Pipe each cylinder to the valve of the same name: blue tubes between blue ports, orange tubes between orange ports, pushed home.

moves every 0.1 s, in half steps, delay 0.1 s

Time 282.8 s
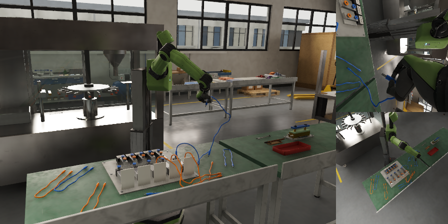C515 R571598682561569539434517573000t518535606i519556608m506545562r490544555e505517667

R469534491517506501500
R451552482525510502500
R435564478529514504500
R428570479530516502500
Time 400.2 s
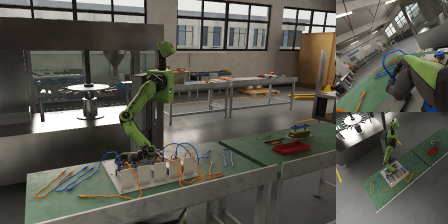C515 R432682620449537422415491552004t522536605i518564609m507545563r490543556e436626681

Rt497495501i500500499m500498508r500498508
Ri500498500m499500506
Rt498499501r500500504
R513496499499494497500m500501502
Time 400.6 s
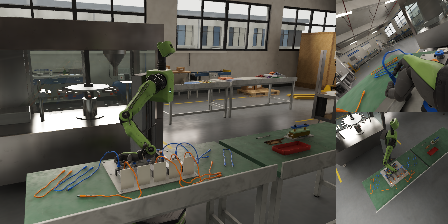C515 R432682620449537422415491552010t519530606i517566608m506543572r490540564e436626681

R530488500499488493500
R541480501496482489500i500499499m500500501
R549474502494478489500i501495498
R554468507496474489500i502489496
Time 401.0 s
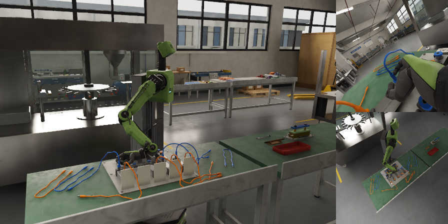C515 R438679620459537417410497544016t517529606i516576611m506544574r490540566e433622680

R555464509498470490500i503483494
R536468514498472495500i501495498
R516470518497478497500i500501500
R504474520498484499500i499502501
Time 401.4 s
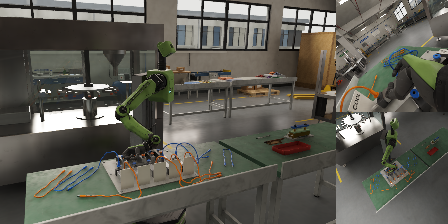C515 R448672622479538410403503524009t517529607i518563607m506544574r490540566e429612676

R502482514500488500500
R504490506500492500500i500501501
hold
R500500500
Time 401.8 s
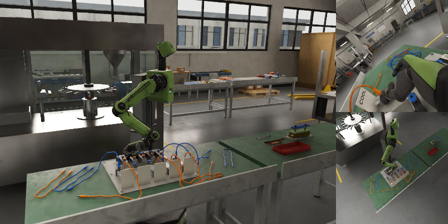C515 R449669625487537408401504516010t517529606i518565608m506544574r490540566e427608675

hold
R500498500i500499500
R507482490494496499500
R517464477486490498500
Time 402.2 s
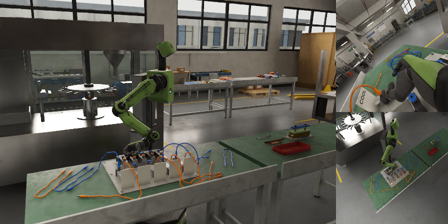C515 R449669625486537408401504516010t517529606i518565608m506544574r490540566e427608675

R529450465479486493500
R539444456474482489500
R545444454472480483500
R546450455474482480500
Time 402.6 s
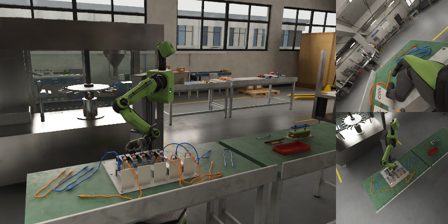C515 R456657616500521402401512503009t517529606i518564608m506544574r490540566e433595664

R546460455476484476500
R546466457479486473500
R545472459481488470500
R544476460483488469500
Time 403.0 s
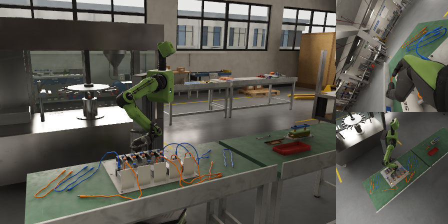C515 R466648607512504401404527489009t517529606i518564608m506544574r490540566e439589659

R542480464486488467500
R541484466489490466500
R539488467491492465500
R538490469494492464500
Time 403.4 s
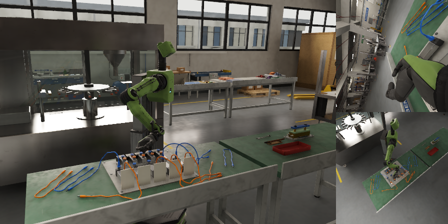C515 R477643598520487403417551476009t517529606i518564608m506544574r490540566e447583654

R536494472495492463500
R536496472497492462500
R534498473499494462500
R534498473501494463500
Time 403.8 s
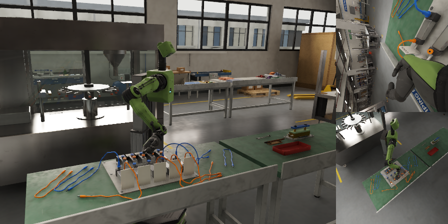C515 R484641591520478405436571470009t517529606i518564608m506544574r490540566e450580652

R533500475503494464500
R532502477505494465500
R532504477506496463500
R531504479506496463500
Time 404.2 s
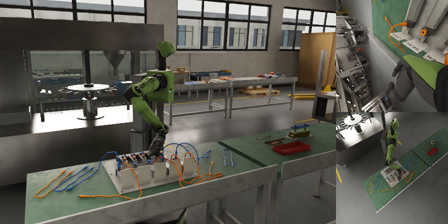C515 R491641586517474405460586470009t517529606i518564608m506544574r490540566e452579651

R529504478507496464500
R531506479509496465500
R529506480510496463500
R530506483512496464500
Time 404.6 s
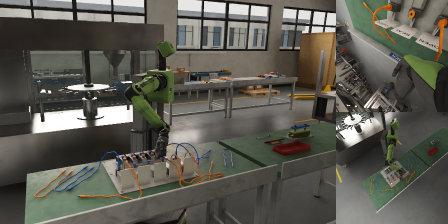C515 R498642581512476404487596474009t517529606i518564608m506544574r490540566e454577651

R530506483514496464500
R527508484514498464500
R526508485515496465500e503498499
R527508484515496467500e516484494
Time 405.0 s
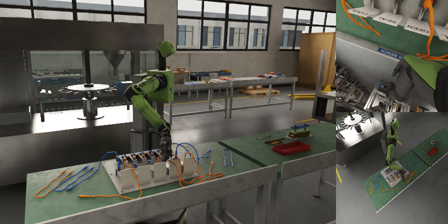C515 R503644577508481402511598482009t517529606i518564608m506544574r490540566e452578651

R527508484516498468500e516484494
R527510488519498467500
R525510489521498468500
R521510492522498470500
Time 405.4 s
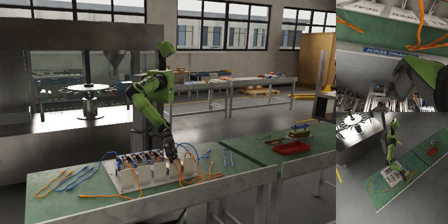C515 R509646574506492401536593495009t517529606i518564608m506544574r490540566e454576650

R522510495524498471500
R522510495524498471500
R520510496526496472500
R516512498527496473500
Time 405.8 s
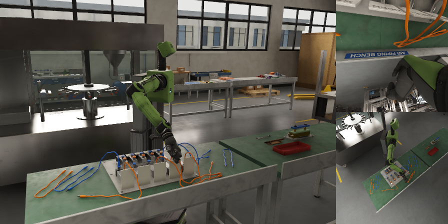C515 R513649572508508401556582511009t517529606i518564608m506544574r490540566e455575650

R513510501528498475500
R513510506529498478500
R511510509531496479500
R508510512531496479500
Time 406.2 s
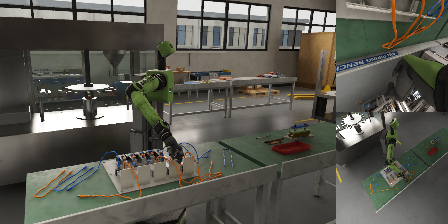C515 R517652572513527405570566528009t517529606i518564608m506544574r490540566e455575650

R502508514532496482500
R499508517533496484500
R497506521534496487500
R496506524534496487500
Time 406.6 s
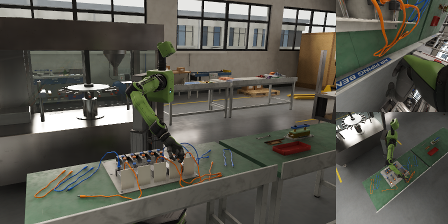C515 R518655576521547414577546544009t517529606i518564608m506544574r490540566e455575650

R494504528536496488500
R489502530535496489500
R491500520522496495500
hold
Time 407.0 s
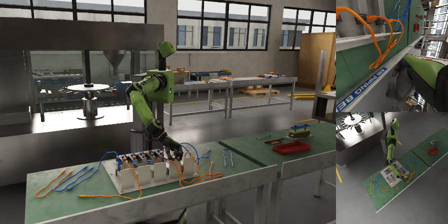C515 R517657583529567432579523557009t517529606i518564608m506544574r490540566e455575650

hold
hold
R493500515516498498500
R484500530532496497500
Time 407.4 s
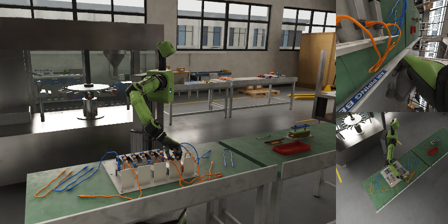C515 R516657584530569434579521558009t517529606i518564608m506544574r490540566e455575650

R478498539537494497500
R478494540537494497500
R476492544538494497500
R475492546538494499500
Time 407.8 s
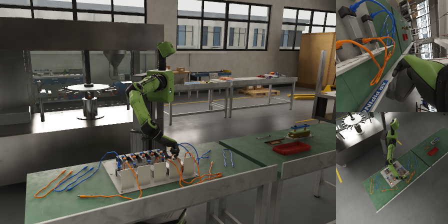C515 R513657591534582454577504564009t517529606i518564608m506544574r490540566e455575650

R473490547537494501500
R470486548538494504500
R468484547537494506500
R467484549537494506500
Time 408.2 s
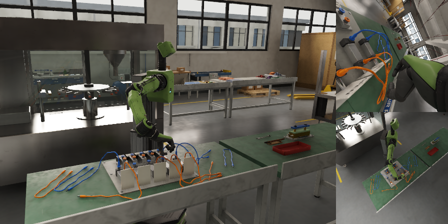C515 R507655603535591481574486566009t517529606i518564608m506544574r490540566e455576650

R466482551537492506500
R466480551536492507500
R465480550536492507500
R465480548536492507500
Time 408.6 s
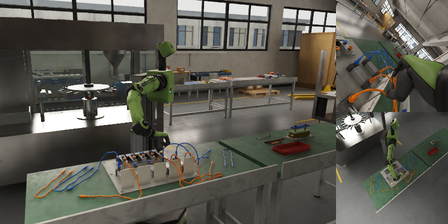C515 R498651616531594512571469563009t517529606i518564608m506544574r490540566e455576650

R467480544533494508500
R472482538529494509500
R478486530522494505500
R485490519514496504500
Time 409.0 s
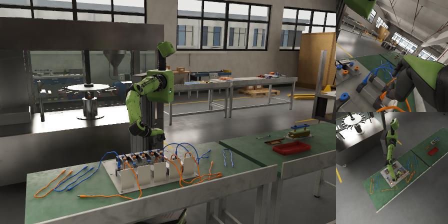C515 R492647625525591533570459558009t517529606i518564608m506544574r490540566e454577651

R493494510507498503500
R498498504
hold
hold
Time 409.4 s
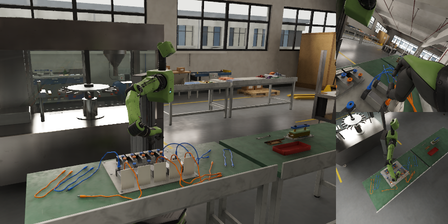C515 R490646627523589540570457557009t517529606i518564608m506544574r490540566e454577651

hold
hold
hold
R502500501
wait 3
B499500503
B494500511
B488500523
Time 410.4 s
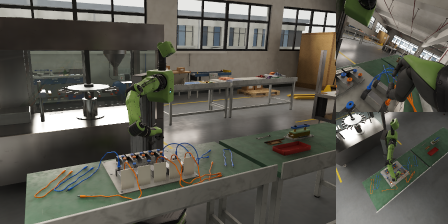C515 R491646628522589540569457558009t517529606i518564608m506544574r490540566e455577651

R501498503 B481499535
B475499545
B470499553
B466498561
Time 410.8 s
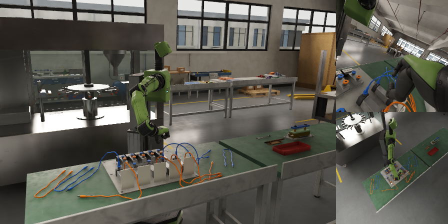C515 R499646633518589542563457565009t517529606i518564608m506544574r490540566e460577651

R499500502 B463498569
B460497573
B458497576
B458497576
